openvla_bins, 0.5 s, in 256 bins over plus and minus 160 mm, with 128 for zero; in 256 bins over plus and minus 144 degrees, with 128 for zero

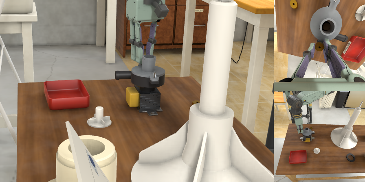R 17 -95 1176, -4 94 35, -86 15 -49, 24. Camera 1106, 4 -93 -35

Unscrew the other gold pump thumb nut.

128 128 127 128 128 128 83
